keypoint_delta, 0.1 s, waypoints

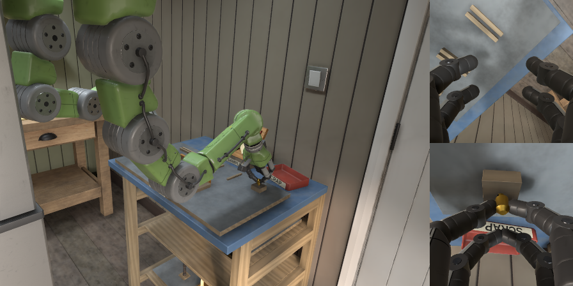R 193 482 975, 32 88 35, -75 1 66, 8, tips 19 -10 145, 18 14 145, -18 5 145, -18 -4 145. L -279 404 1212, 0 100 -1, -99 0 11, 50, tips 19 33 147, 18 -33 147, -18 -33 147, -18 33 147. Base. Camera 1347, 2 35 94, 100 -5 0

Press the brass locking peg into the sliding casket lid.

R500473500491500506503499496t500532480i500457469m500458464r500542464 L499500500506500501496500500t500500500i500500500m500500500r500500500 B500500500
